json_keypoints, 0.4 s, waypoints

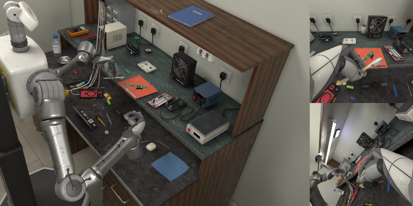R 452 -256 250, 0 100 0, 100 0 0, 0, tips 19 45 122, 20 58 124, 7 47 74, -11 45 66. L 553 52 255, 8 -56 -83, -97 -25 7, 6, tips 17 -38 134, 25 -61 135, 7 -60 135, -12 -60 131. Base. Camera -255 -1262 1341, 51 58 -63, 80 -60 9
{"right": {"points": [451.8, -375.5, 249.5, 442.0, -255.5, 249.6, 462.0, -255.5, 249.6], "thumb": [18.8, 44.9, 121.6], "index": [20.0, 57.8, 123.6], "middle": [6.7, 46.9, 73.8], "ring": [-10.6, 44.8, 65.8]}, "left": {"points": [542.9, 119.2, 354.2, 540.1, 49.2, 255.9, 565.3, 55.7, 254.0], "thumb": [16.5, -38.3, 134.1], "index": [25.1, -60.8, 135.4], "middle": [6.9, -60.2, 135.0], "ring": [-11.7, -59.7, 130.7]}, "base": [0.0, 0.0, 0.000]}

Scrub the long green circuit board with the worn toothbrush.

{"right": {"points": [451.3, -376.3, 249.4, 441.7, -256.2, 249.5, 461.7, -256.3, 249.5], "thumb": [18.7, 47.2, 120.7], "index": [19.8, 55.0, 122.5], "middle": [6.6, 47.0, 73.8]}, "left": {"points": [542.7, 118.5, 354.4, 542.9, 49.5, 255.8, 562.2, 54.4, 254.3], "thumb": [11.5, -60.3, 125.1], "index": [23.4, -48.5, 130.7], "middle": [5.6, -52.3, 131.4], "ring": [-11.5, -58.6, 130.5]}, "base": [0.0, 0.1, 0.071]}
